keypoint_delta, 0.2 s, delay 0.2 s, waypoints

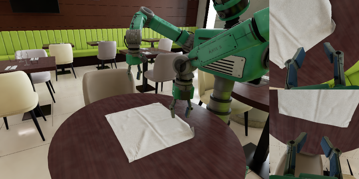R -5 277 826, 0 100 0, -90 0 -43, 36. L 187 354 570, 1 100 0, 100 -1 -2, 46. Base. Camera 1219, 0 38 92, 100 1 0

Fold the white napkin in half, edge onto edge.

R500500500496500498504500502 L520550530499500489501500511 B500500500
